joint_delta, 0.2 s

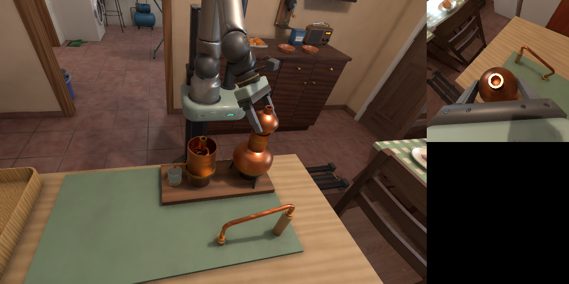R joints 39 2 38 125 50 32 100, 507 86 1077, 49 42 -77, 65 -76 0, 83. Torso joints 502. Camera 960 -204 1429, -72 22 -66, 20 97 11

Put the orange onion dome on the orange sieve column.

R499505500505507492490489
